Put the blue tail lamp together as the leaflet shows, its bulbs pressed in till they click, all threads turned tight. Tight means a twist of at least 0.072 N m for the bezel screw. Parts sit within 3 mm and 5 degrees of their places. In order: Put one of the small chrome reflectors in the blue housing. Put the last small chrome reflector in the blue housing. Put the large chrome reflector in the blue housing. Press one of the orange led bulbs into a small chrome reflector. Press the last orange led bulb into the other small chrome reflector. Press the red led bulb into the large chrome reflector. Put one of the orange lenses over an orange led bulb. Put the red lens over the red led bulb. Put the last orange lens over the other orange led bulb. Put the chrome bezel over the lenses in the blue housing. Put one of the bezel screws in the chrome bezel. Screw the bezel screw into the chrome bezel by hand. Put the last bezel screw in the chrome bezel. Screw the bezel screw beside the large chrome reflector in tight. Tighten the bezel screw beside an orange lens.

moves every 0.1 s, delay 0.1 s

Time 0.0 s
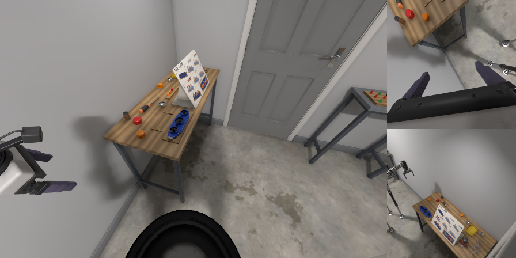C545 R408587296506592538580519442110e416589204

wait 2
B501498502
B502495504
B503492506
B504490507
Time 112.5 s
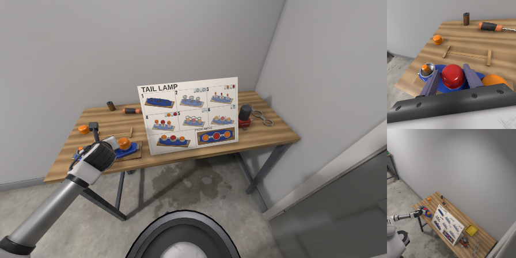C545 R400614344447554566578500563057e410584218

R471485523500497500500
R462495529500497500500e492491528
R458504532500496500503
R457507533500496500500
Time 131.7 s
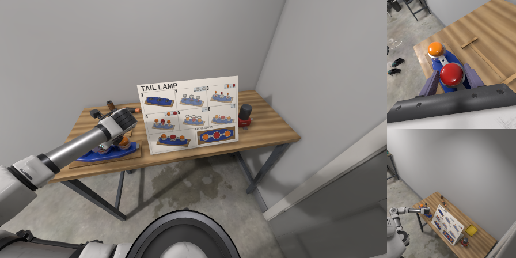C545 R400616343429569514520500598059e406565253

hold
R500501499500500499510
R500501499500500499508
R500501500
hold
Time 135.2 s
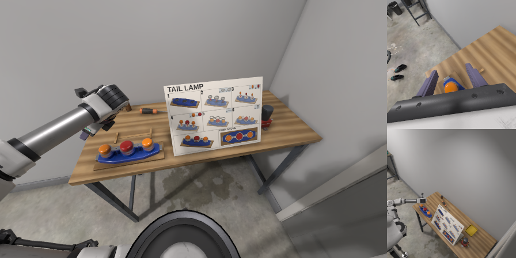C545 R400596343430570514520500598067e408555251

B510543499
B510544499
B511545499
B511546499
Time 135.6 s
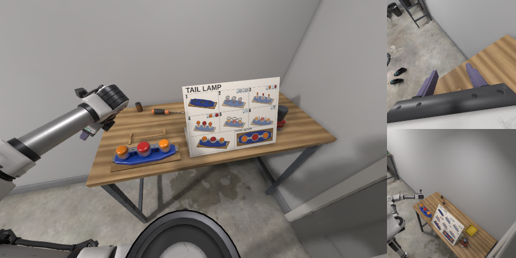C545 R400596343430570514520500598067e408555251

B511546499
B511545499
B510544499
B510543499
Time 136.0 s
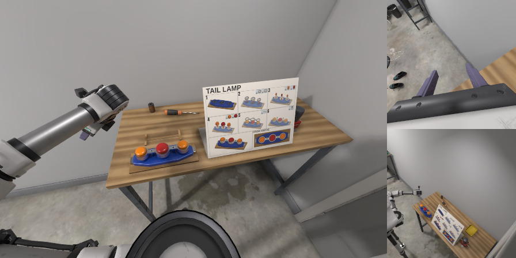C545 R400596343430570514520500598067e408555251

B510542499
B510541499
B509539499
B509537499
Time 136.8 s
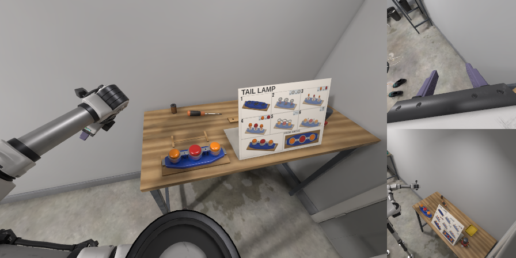C545 R400596343430570514520500598067e408555251

B505521500
B504518500
B503514500
B503510499
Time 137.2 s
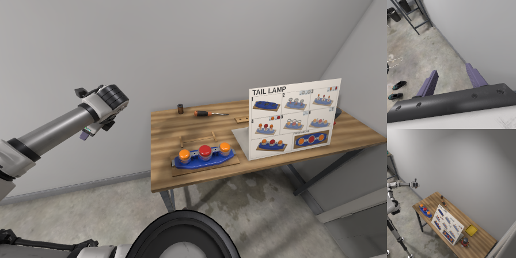C545 R400596343430570514520500598067e408555251

B502506500
hold
hold
hold
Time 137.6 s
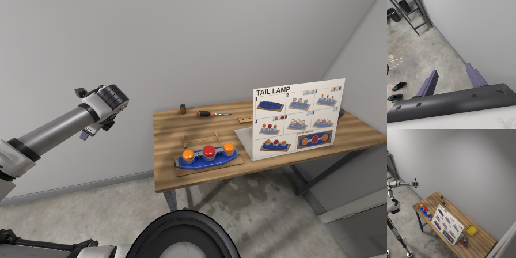C545 R400596343430570514520500598067e408555251

hold
hold
R501490501500503500500
R504480503500506500460
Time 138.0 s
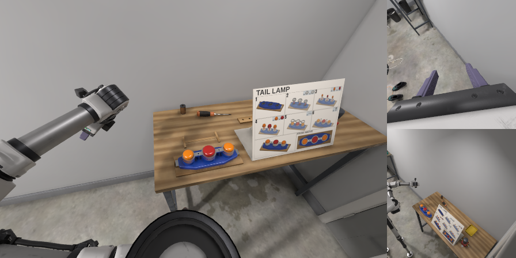C545 R400596343430570514520500598067e408555251

R518481510499511500460
R534489519498516500460
R544496525498519500500
R546501526499519500500
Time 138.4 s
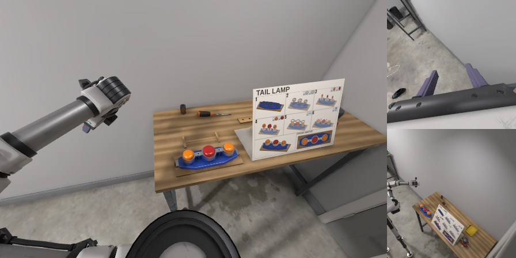C545 R408589347433570524535501594067e409552252

R547504525499519500464
R547505525499519500500
R547505525499520499500
R547505525499520499500
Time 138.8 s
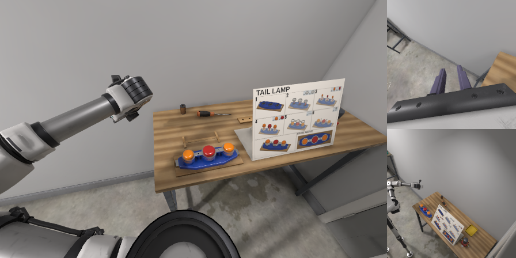C545 R428590358441570541559503581027e410552261

R547506524499519500500
R548507524498519500500
R548507524498520500500
R547507524499520500500
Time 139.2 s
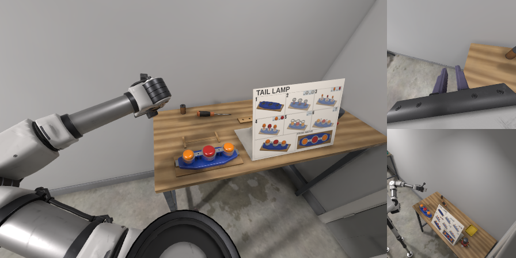C545 R448592368455571554580504560020e412554272

R548507523499519499500
R548507523499519499500
R548507523499520500500
R548507522499520500500
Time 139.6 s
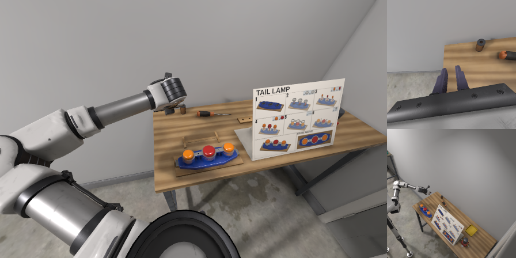C545 R466595377470572562592505539020e416556283

R549507522499519500500
R549508522499519500500
R548508521499520500500
R548507520498520499500
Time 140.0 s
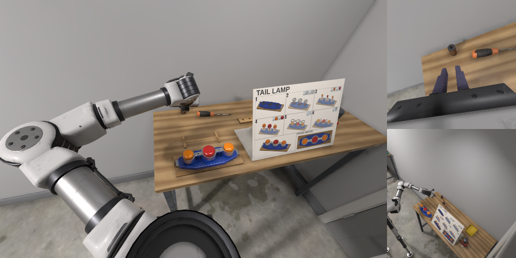C545 R487598387488573567599506511020e422559296

R548507520498520499500
R549508521499519500500
R549508520499519500500
R548508519499520500500
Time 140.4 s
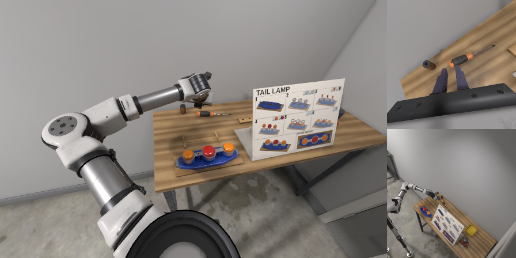C545 R510602396510575565597506478020e430563307

R548508518499520500500
R549508518499519500500
R549508516499519499500
R549508514499519499500
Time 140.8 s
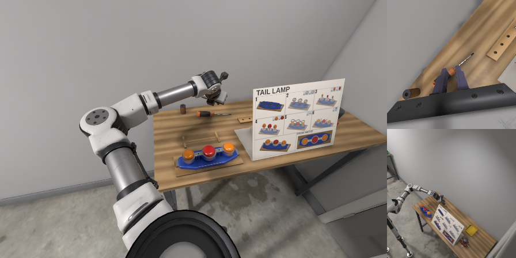C545 R531605404528577558587505452020e441567319

R549508513499519500500
R550508511499520500500
R551507508499520500500
R551507505499519500500
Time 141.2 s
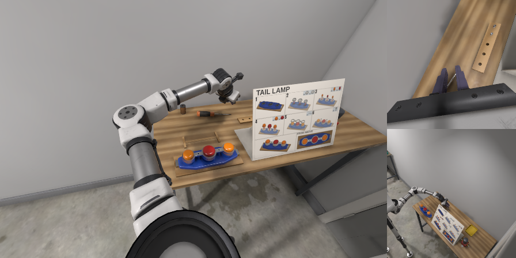C545 R552609410543577546570504428020e456572328

R552507500499519500500
R551507496499519500500
R550506491499519500500
R549507488499519500500
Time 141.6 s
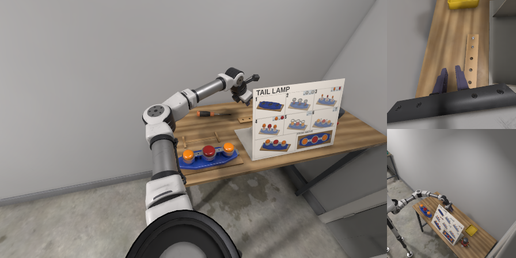C545 R574612410554578531547502412020e474577335

R547510487499518500500
R542512487499516500500
R529514491499511500500
R516513495499505500500
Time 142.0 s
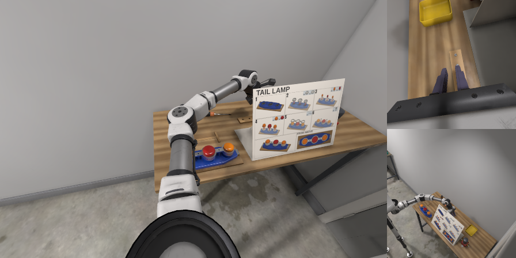C545 R594616405560579514522501402020e492581337

R507508498500502500500
hold
hold
hold
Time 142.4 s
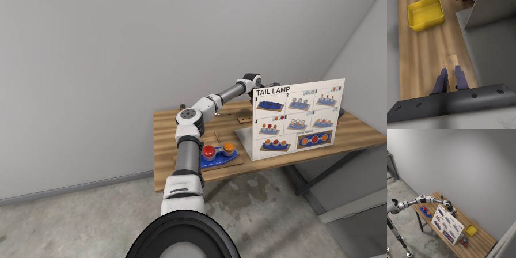C545 R599619403561579510517500401020e496582337

R501509500
R502518500
R502520500
R501514500
